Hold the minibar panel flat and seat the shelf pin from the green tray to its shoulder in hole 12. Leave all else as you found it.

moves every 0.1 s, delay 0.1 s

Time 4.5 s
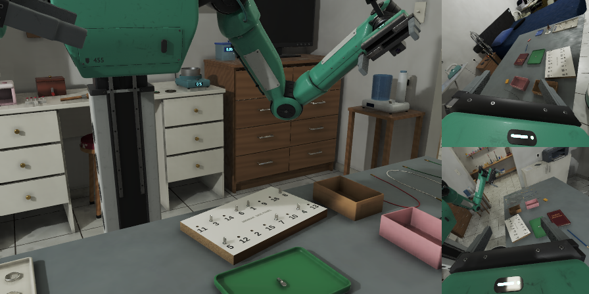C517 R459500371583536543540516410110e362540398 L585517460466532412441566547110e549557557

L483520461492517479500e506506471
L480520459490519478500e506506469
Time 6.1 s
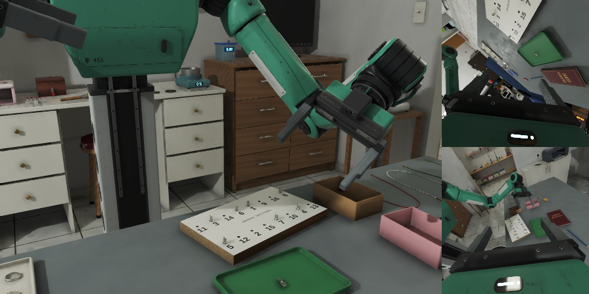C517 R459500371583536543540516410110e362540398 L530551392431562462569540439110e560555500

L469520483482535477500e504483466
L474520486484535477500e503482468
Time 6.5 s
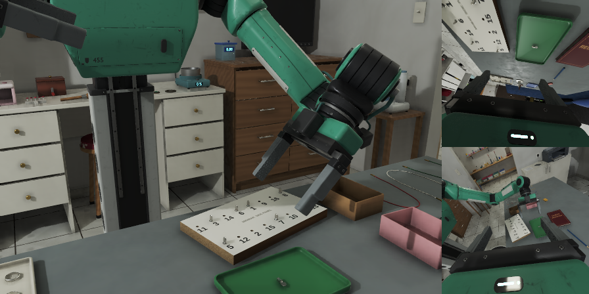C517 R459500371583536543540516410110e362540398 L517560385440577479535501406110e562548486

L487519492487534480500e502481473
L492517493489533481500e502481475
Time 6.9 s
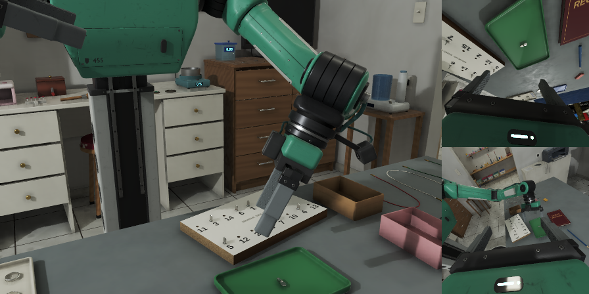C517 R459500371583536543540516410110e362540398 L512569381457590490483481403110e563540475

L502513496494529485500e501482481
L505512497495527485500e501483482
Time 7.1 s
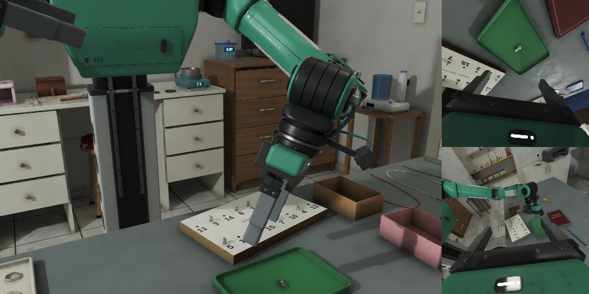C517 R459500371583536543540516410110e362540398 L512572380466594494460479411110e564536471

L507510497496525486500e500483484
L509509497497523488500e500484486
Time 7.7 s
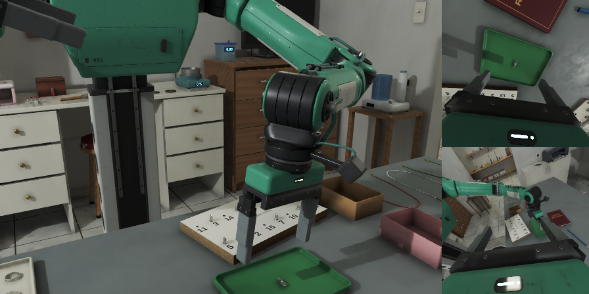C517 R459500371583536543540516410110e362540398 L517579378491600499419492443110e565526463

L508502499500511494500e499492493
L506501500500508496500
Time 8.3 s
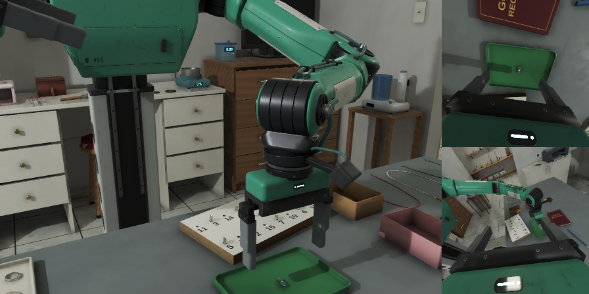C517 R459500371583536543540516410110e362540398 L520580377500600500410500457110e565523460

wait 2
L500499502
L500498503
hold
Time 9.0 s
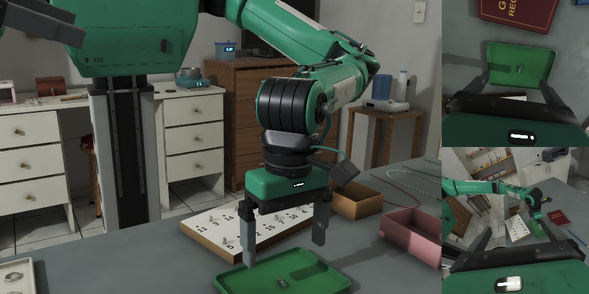C517 R459500371583536543540516410110e362540398 L520580377500600500410500457110e565523460

L498503501500499500460
L496506502500498500460
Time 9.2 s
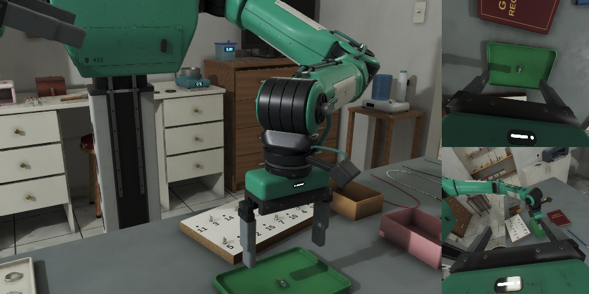C517 R459500371583536543540516410110e362540398 L520580377500600500410500457110e565523460

L494510502500497500500
L494513502
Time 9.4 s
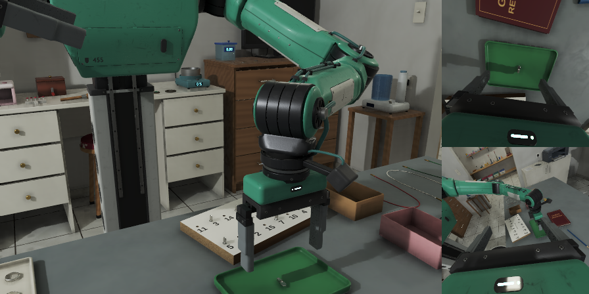C517 R459500371583536543540516410110e362540398 L519582377500600500411500455110e564523460

L495515502500498500500
L497515502499498500460
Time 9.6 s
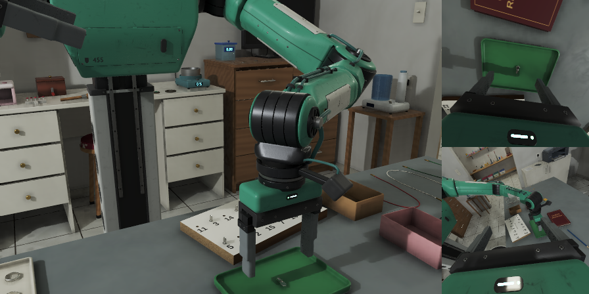C517 R459500371583536543540516410110e362540398 L518585378500600500411500454082e563525460

L499512501499499500460
L500508501500500500467
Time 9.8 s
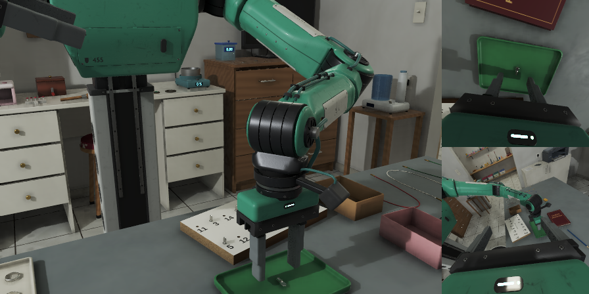C517 R459500371583536543540516410110e362540398 L517588378500600500412500452043e562526460

L500504501
L500503501
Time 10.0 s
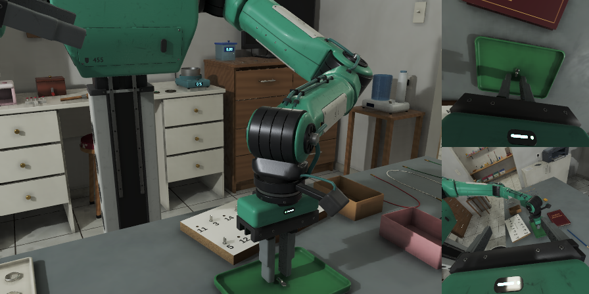C517 R459500371583536543540516410110e362540398 L517590378500600500412500452020e562527460

hold
L500500501
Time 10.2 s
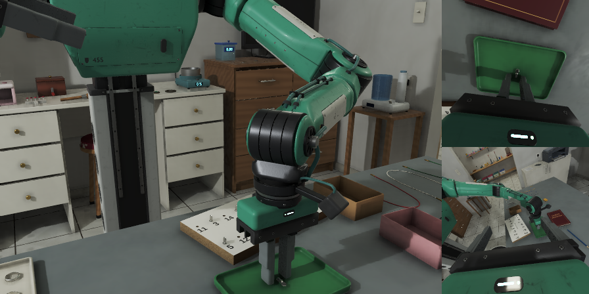C517 R459500371583536543540516410110e362540398 L517591378500600500412500452020e562527460

hold
hold
L500499501500500500480
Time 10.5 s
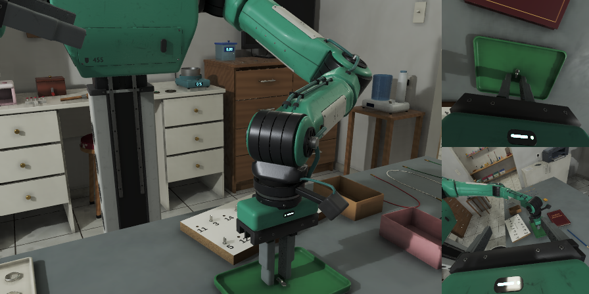C517 R459500371583536543540516410110e362540398 L517591378500600500412500452020e562528460

hold
hold
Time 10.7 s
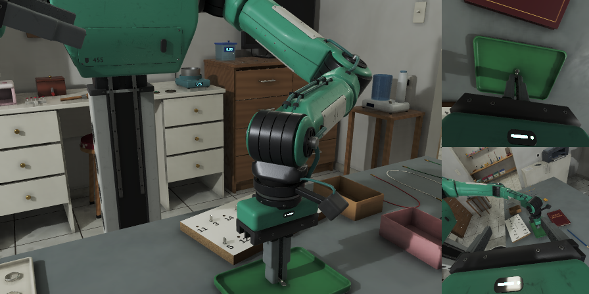C517 R459500371583536543540516410110e362540398 L517591378500600500412500452004e561528460

hold
hold
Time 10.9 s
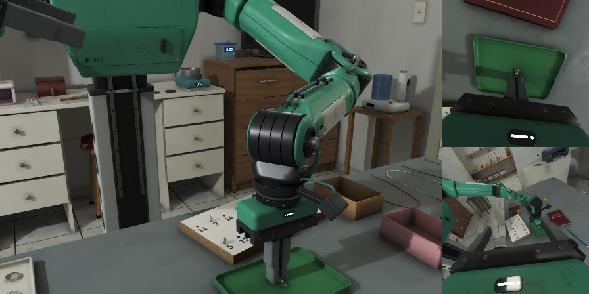C517 R459500371583536543540516410110e362540398 L517591378500600500412500452004e561528460

hold
R507506503502502502460 L500489500496502500500
R515513505504504504460 L500480499493505499500
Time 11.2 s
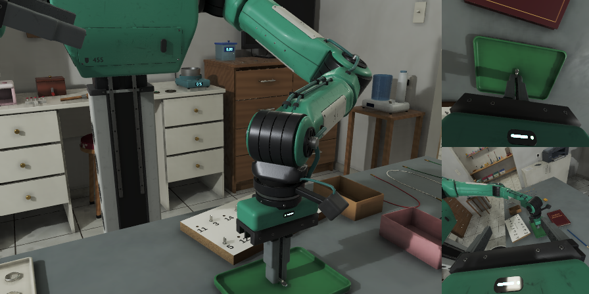C517 R459500371583536542539516409110e362540398 L517590378500600500412500453004e561528460

R523519508506506506460 L501477499490508498500
R527523510508508507460 L500480498487509498500
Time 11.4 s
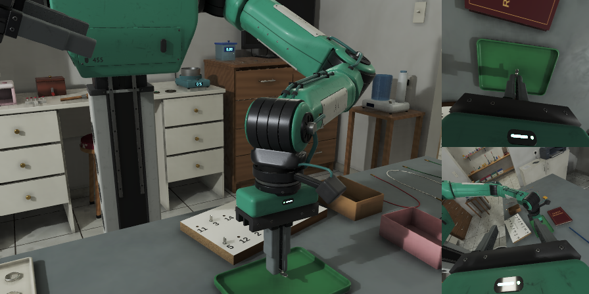C517 R463504372583537541536521409069e363541399 L517585377501600494410498457004e564526462

R529527510509509508462 L500482498486510499500
R529527510509509508500 L500483498486511499500
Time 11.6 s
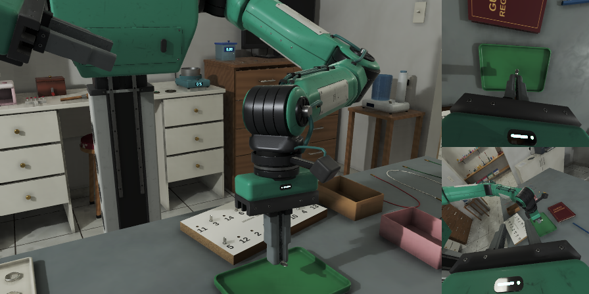C517 R469509374583539538529528408030e364543400 L517582376502599483407495463004e567525464

R529527510508509508500 L500485501486511498500
R528528510508509507500e516511506 L498486505485511498500
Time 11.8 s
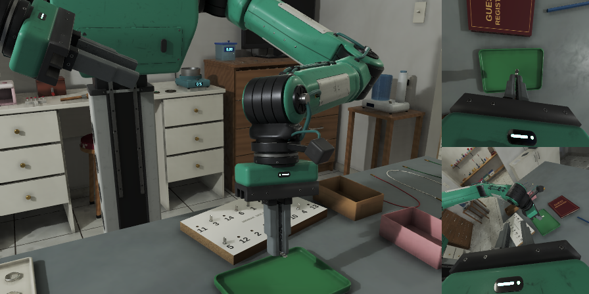C517 R475515376583542536521536409023e366545401 L518578376501596473404493472004e570524467

R528527511508508507500e517512507 L496487509485510499500
R528527511508508507500e517510506 L496487511486510499500
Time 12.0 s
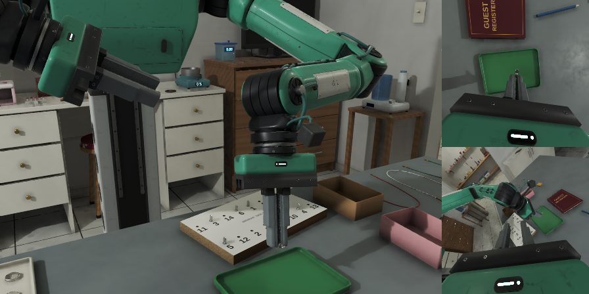C517 R481521378583545533513542410023e369547402 L517575377500593463402492480004e573524471

R528527511507508507500e517508506 L496488514486511498500
R528528511507508507500 L494489517486511498500
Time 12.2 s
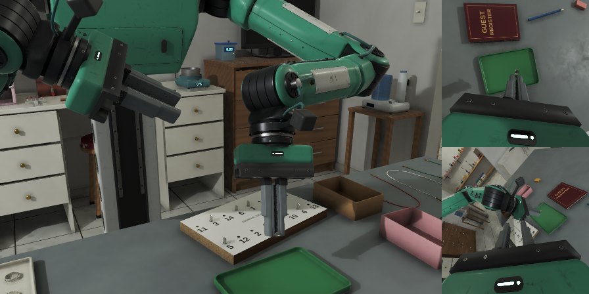C517 R487527381582547531506548412023e372549404 L516573380498589454401491488004e576524476

R527528512507507507500 L493488519486511498500
R526528512507507506500 L493488521486511498500
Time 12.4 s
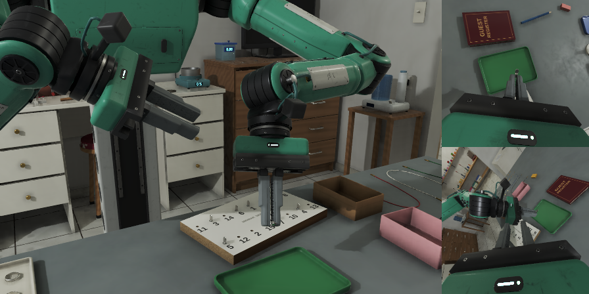C517 R493533383582550529498553415023e376551405 L515570383495583445400492497004e579524482

R525528513507507506500 L493489522485511498500
R525528513506506505500 L492489523486510499500
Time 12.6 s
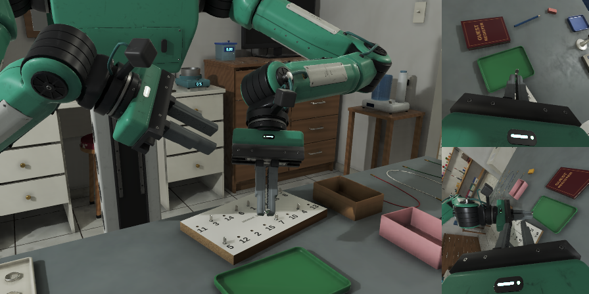C517 R499540386581552528492557418023e379553407 L514568388492577437400494506004e582524488

R523526513504505504500 L492490522487510499500
R519523512503504503500 L493491521488509498500
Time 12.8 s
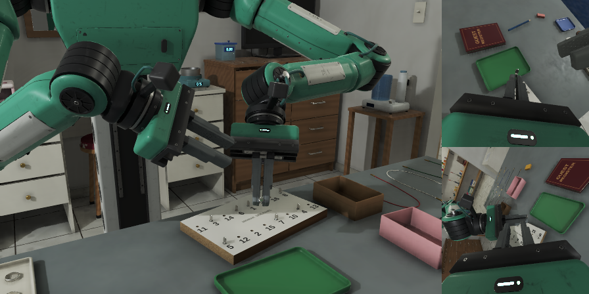C517 R504546388580554527486560421023e383555409 L512566393488571430401496513004e585524495

R513518511502502502500 L494493517491507499500
R508513509501501501500 L495494513493505499500
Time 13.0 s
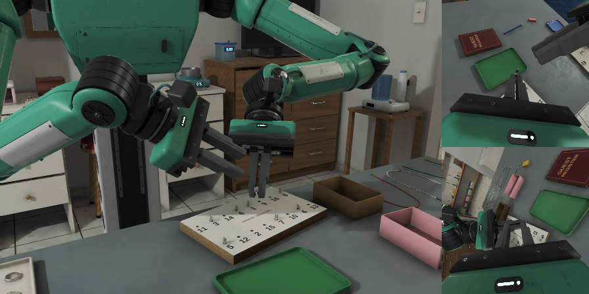C517 R508551391579555526483561423023e385556411 L511564397484565425402499520004e586524501

R504506505 L496497507
hold
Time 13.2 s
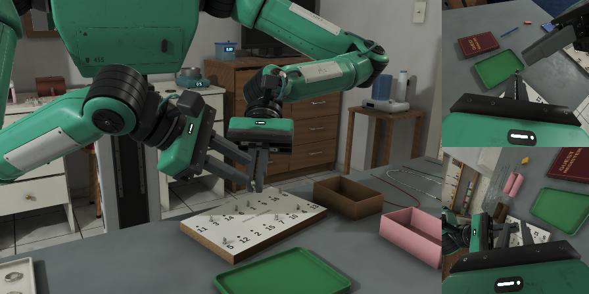C517 R510553392579556526482561423023e387557412 L510563399482562423403500523004e587524505

hold
R498499500
hold
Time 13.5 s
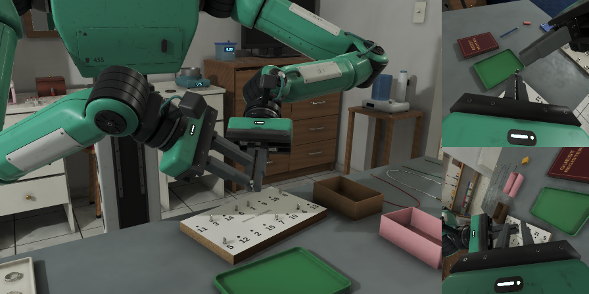C517 R510553393579556526482561423023e387558413 L510563399482562423403500523004e587524506

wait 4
R498499501 L498499500
hold
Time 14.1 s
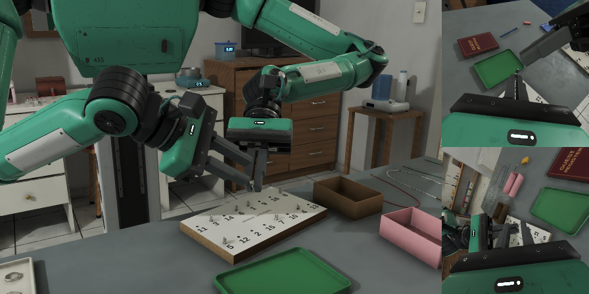C517 R510553393579556526482561423023e387558413 L510563399482562423403500523004e587524506

hold
hold
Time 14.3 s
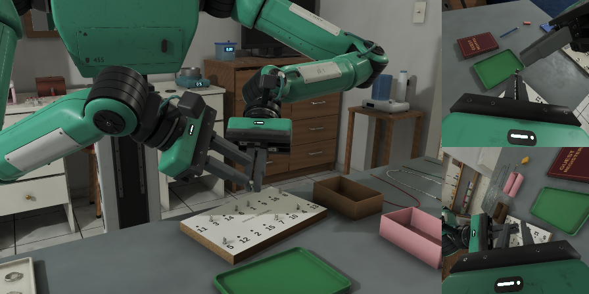C517 R510553393579556526482561423023e387558413 L510563399482562423403500523004e587524505

R505504502502500498500e507504505
R511508503503500497500e511506509
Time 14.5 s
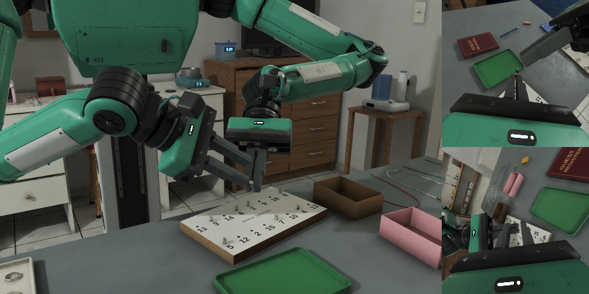C517 R510553393579555526482561423023e387558413 L510563399482562423403500523004e587524505

R509509505
R504507506
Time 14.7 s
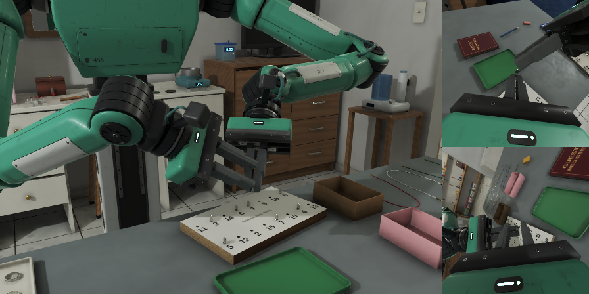C517 R513556393580553528484564425023e389559415 L510563399482562423403500523004e587524505

R500505506500500499500
R500503504
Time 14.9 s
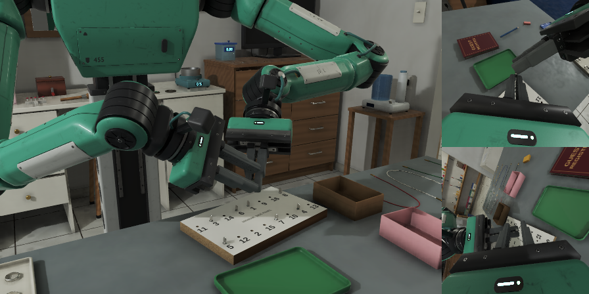C517 R513557395580553528484564425023e389560416 L510563399482562423403500523004e587524505

hold
R499500501
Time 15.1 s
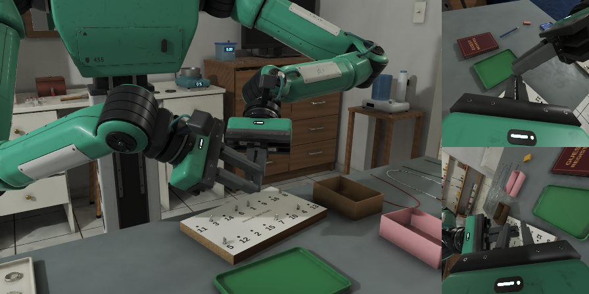C517 R513558395581552528484564425023e389560417 L509563399482562423403500523004e587524505

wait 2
R499499501500500500476
hold
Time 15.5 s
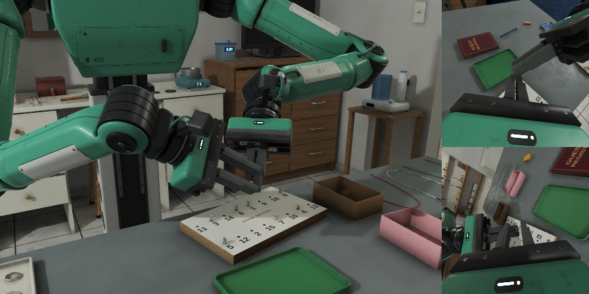C517 R513558395581552528484564425023e389560417 L510563399482562423403500523004e587524505

hold
hold
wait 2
